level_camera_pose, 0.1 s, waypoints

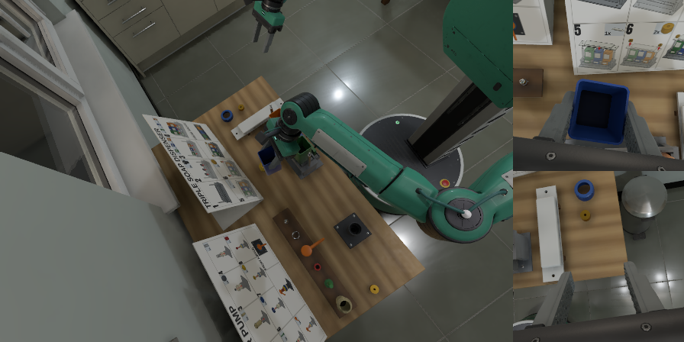R -112 732 721, -41 87 -29, -57 1 82, 55. L -88 727 284, -47 86 -21, -40 0 92, 49. Camera 958, -16 94 31, 99 17 0
R472683430459587471443501582055 L478682321453586479460500592049

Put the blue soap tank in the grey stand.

R472683430460587472443500582055 L480670324450586491483500599039
